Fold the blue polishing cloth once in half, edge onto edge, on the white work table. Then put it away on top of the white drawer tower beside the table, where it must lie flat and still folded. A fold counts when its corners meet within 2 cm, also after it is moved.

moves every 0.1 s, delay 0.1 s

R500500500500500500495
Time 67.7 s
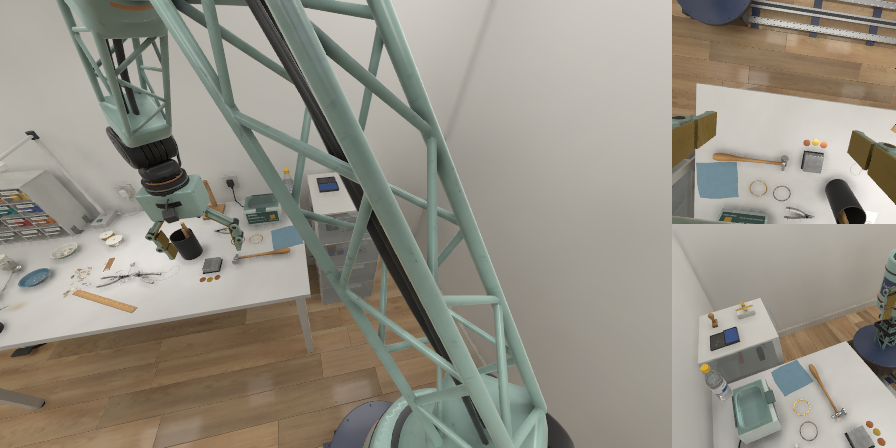C542 R398630361500600500402500481176e469468306

R501501505500502500500
R503502512500504500482
R507505524500508500500
R510507536500512500480
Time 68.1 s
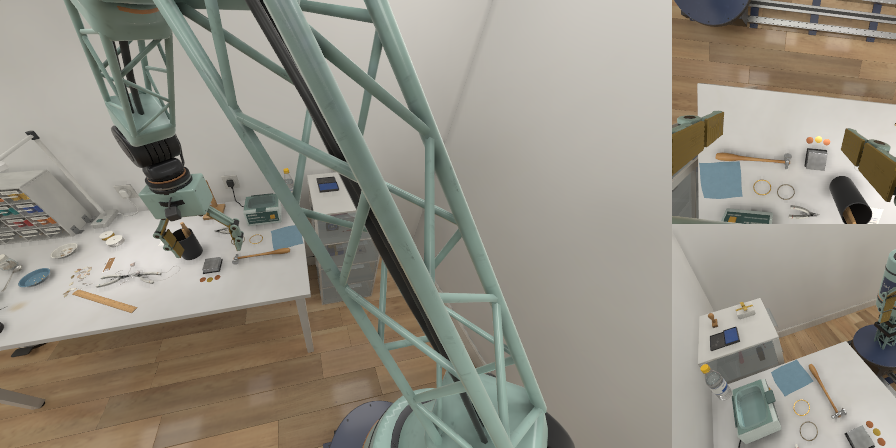C542 R399630366500600500401500488158e469470310

R513509545500515500500
R514511550500517500478
R514511552501518500500
R514511552501518500478
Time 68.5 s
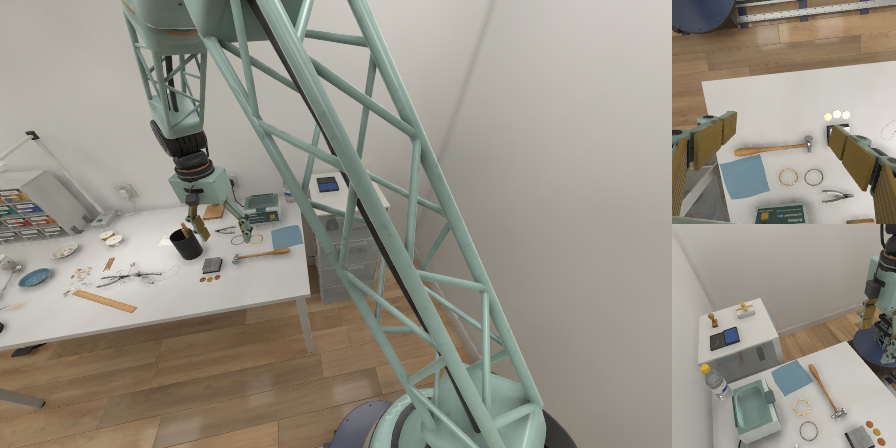C542 R405635386500600499401500512127e470476323

R515510552502518500500
R515510552502517500478
R514510552502517500500
R514511553502518500478
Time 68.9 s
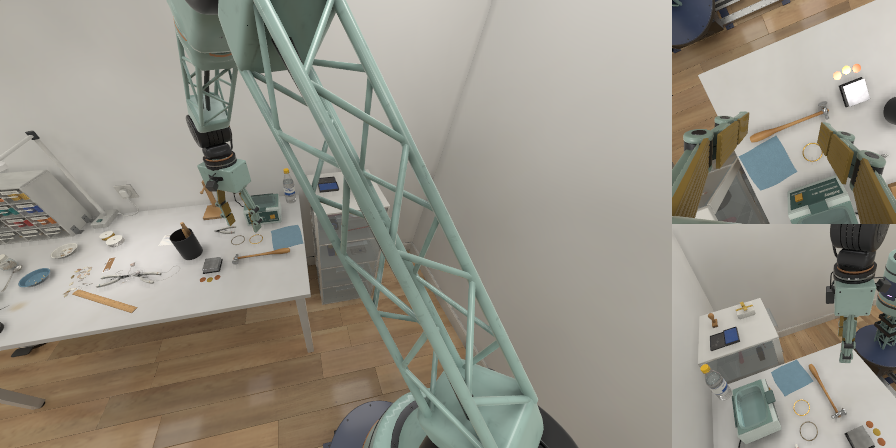C542 R411639409500600498407501538097e472485337

R515511553502518500500
R515511552502518500478
R514512552503518500500
R514513552503518500484
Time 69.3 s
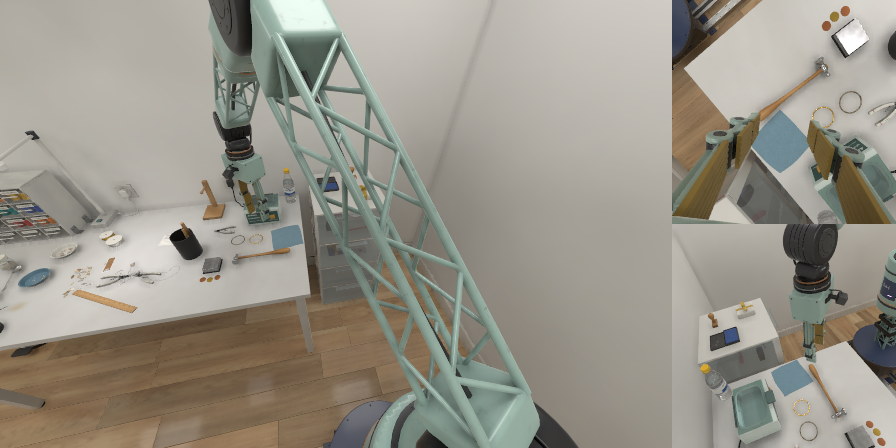C542 R417644431500600498421501561066e474495351

R513518550502518500500
R513524547502518500500
R511532542502518500500
R510538536503518500500
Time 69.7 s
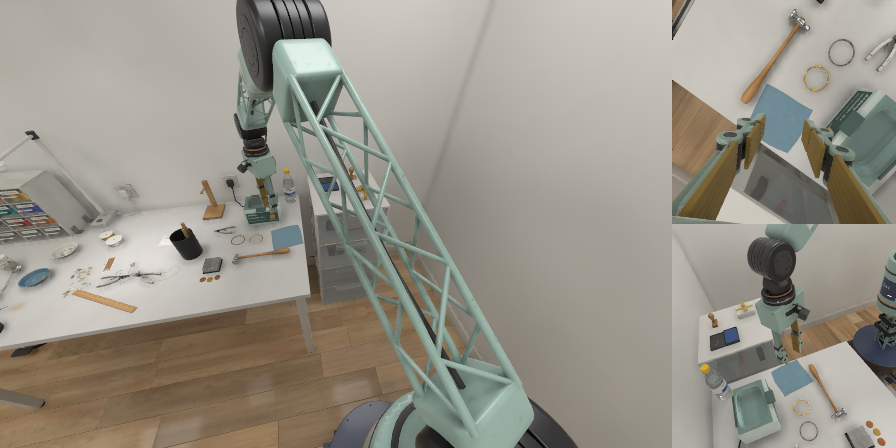C542 R423653451500600498441502580056e475510365

R508542532503518500500
R507541528503516500500
R505534522502513500500
R504524515502509500500
